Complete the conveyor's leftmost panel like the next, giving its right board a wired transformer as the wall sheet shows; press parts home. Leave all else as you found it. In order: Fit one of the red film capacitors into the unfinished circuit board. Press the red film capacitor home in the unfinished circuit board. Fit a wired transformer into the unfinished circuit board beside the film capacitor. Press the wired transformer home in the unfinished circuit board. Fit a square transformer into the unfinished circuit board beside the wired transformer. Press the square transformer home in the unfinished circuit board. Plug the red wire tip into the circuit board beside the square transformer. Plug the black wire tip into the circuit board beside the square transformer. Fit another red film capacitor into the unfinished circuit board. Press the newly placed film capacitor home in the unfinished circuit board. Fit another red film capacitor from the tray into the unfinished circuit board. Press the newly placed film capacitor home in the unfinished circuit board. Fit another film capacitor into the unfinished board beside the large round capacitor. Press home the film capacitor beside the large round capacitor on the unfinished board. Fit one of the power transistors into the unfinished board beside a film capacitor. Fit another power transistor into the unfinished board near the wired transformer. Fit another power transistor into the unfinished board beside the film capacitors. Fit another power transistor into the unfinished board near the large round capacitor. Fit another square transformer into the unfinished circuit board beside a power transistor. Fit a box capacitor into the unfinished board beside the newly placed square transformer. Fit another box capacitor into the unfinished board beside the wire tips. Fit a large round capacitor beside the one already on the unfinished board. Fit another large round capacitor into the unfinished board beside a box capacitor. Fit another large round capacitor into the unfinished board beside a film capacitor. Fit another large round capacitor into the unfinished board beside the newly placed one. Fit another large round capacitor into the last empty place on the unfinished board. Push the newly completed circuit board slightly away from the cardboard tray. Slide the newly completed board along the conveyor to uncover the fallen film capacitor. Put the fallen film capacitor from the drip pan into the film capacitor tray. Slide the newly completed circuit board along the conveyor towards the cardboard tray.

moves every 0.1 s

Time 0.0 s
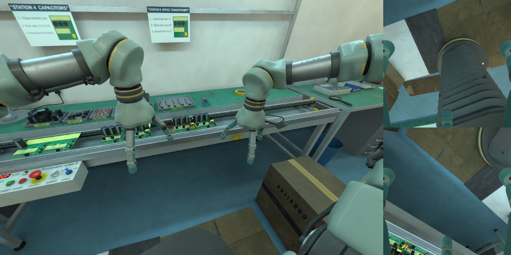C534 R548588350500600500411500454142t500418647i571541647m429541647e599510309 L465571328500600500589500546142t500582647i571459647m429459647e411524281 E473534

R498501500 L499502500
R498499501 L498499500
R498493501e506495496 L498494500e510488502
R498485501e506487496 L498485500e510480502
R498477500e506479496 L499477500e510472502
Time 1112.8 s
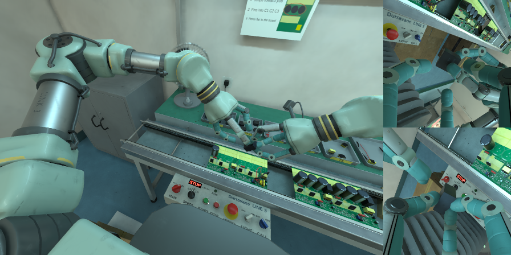C543 R552583319434570526565571474011t500481646i506509642m495509642e644540246 L540577323566570474564464568049t500533646i528484646m472484646e440528331 E522542

R503506504491509500500t500529482i481482481m519481481 L500506504495495503500t500496500i496502500m503502500
R503510508482517500500t500531480i479481479m521480479 L498510509491491505500
R503513511477523500500 L496514513487488507500t500496500
R503514512477525500500i478482479m522481478 L496514513487487507500t500496500i497502500m503502500
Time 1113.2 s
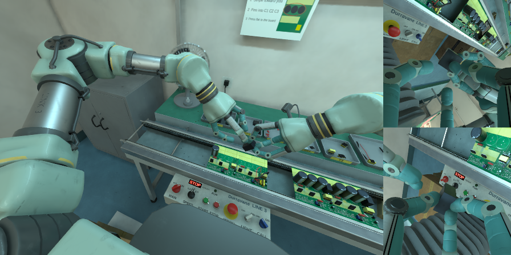C543 R552586322438574524558565451011t500481646i506509641m495509642e642538250 L539579326565571473559474576042t500529646i525485646m474485646e440530332 E522542

R504514512478526499500 L497514513487487508500t500499500i500501500m500500501
R504514511478526499500e462474544 L498513512487487508500t500492497i490506496m510506496
R504514510479526499500t500530481 L498513512487487508500t500498500i499501500m502501500
R504514511479527499500 L497513513487487508500t500492497i490506496m510506496
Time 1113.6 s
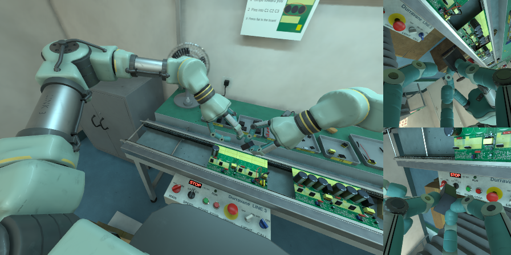C543 R553592326446582521537545419011t500482646i506510641m495510642e637532256 L537584331563572471547494588030t500524645i519489644m480488644e440532332 E522542

R503514511480528498500 L496514513488487508500t500484494i480511490m520511490
R503514511481528498500 L496514513488486508500t500498500i496502499m504502499
R503514511482529497500 L497514513488486508500t500507503i508495504m492496504
R503514511483529497500 L497513512488487508500
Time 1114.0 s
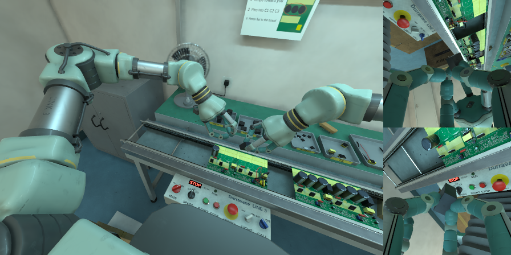C543 R554597330455588517505522403011t500482646i506510641m495510642e630528263 L535589336561573470531513594016t500519644i512493642m487492642e441533332 E522542

R503514511483530497500 L497513512488487508500
R503514510484530497500 L497513513488487508500
R503514511485531497500 L497514513488486508500
R503514511486531496500 L497515513488486508500
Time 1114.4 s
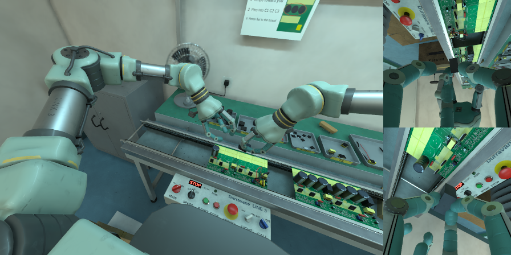C543 R554602335465593514468502405011t500482646i506510641m495510642e622525269 L534594341559574468513530594035t500526646i522487646m478488646e442535333 E522542

R503514510487531496500e447489537 L499516512488486508500
R503514510487531495500 L502516511488487508500i501500500
R503514510488532495500 L504518509488487508500
R503514511489532495500 L505520509488487507500
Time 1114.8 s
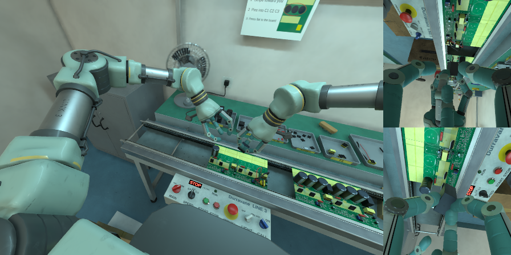C543 R555607339475596509433490426011t500482646i506510641m495510642e613522276 L533600346557575466493545589035t500526646i522487646m478488647e445537334 E522542

R503514511491532494500 L505520509487486507500e492516501
R503514510491532494500 L505520509487486507500
R503515510492532493500e449512531 L506520509488487507500
R504515510493533493500e451516530 L506520509488487507500
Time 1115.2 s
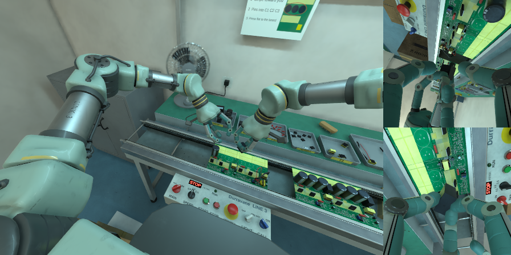C543 R555612343486599506409489460011t500482646i506510641m495510642e604522281 L535606350557574464474558577035t500526646i523487646m478488647e450540336 E522542

R504515510494533493500e454521529 L506520509488487508500
R504514509494531493500 L505519509488487507500
R503510505496521495500 L504513504492492505500
L502507501
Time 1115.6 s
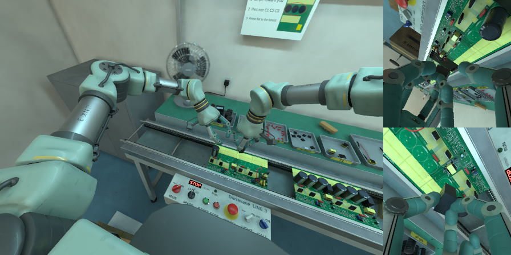C543 R556617347494600502400494495011t500482646i506510641m495510642e597527286 L536613353557573462459565564035t500526646i523487646m478488647e455545337 E522542

hold
hold
hold
hold
